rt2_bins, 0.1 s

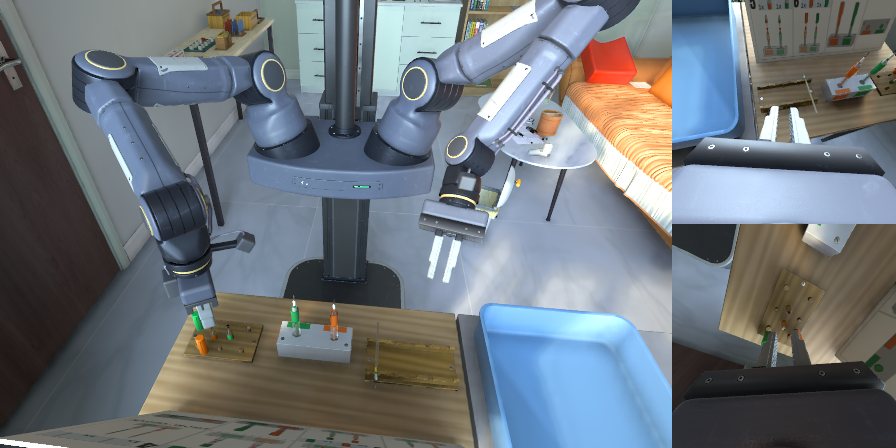R 561 -183 855, 0 -1 -100, 87 50 0, 19. L 470 211 907, 74 -21 -64, -27 -96 0, 15. Base. Camera 968 84 1401, -78 -8 -62, -11 99 0

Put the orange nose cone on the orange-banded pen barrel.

0 128 128 127 129 128 129 210 128 128 128 128 128 128 219 128 128 128
